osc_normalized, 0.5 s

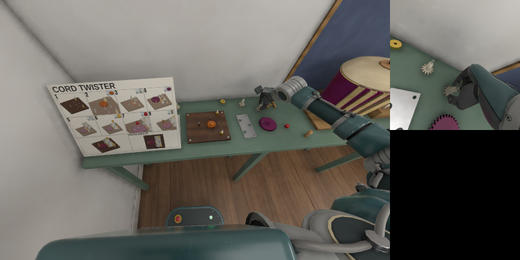R 599 -365 817, -1 0 -100, 99 -15 -1, 14, tips 15 27 124, 15 67 125, 6 43 74, -10 40 66, -21 39 59. Base. Camera 122 -8 1360, 53 -2 -85, -4 -100 0

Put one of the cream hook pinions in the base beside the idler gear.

[0.000, 0.000, 0.000, 0.000, 0.000, 0.000, 0.88, 0.000, 0.037, 0.000, 0.000, -0.041, 0.001, 0.000, 0.000, 0.000, 0.000, 0.000, 0.000, 0.000, 0.000, 0.000, 0.000, 0.000, 0.000]
